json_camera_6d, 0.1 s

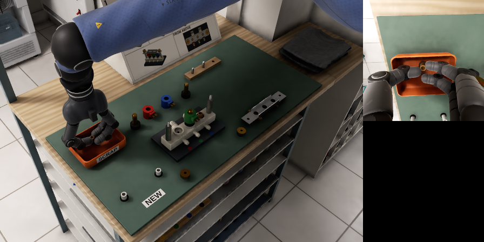R -237 54 992, -1 68 74, 79 -45 42, 3, tips 0 -16 158, 15 13 161, -15 6 158. Base. Camera 785, 4 -69 -72
{"arm": {"position": [-0.237, 0.054, 0.992], "rotation": [-0.612, -0.584, 0.533, 0.791, -0.447, 0.418], "gripper": 0.003, "thumb": [0.000, -0.016, 0.158], "index": [0.015, 0.013, 0.161], "middle": [-0.015, 0.006, 0.158]}, "base": [0.000, 0.000, 0.000]}

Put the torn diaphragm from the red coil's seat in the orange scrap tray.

{"arm": {"position": [-0.237, 0.054, 0.992], "rotation": [-0.612, -0.584, 0.534, 0.791, -0.447, 0.418], "gripper": 0.009, "thumb": [0.000, -0.020, 0.158], "index": [0.015, 0.016, 0.161], "middle": [-0.015, 0.010, 0.158]}, "base": [0.000, 0.000, 0.000]}
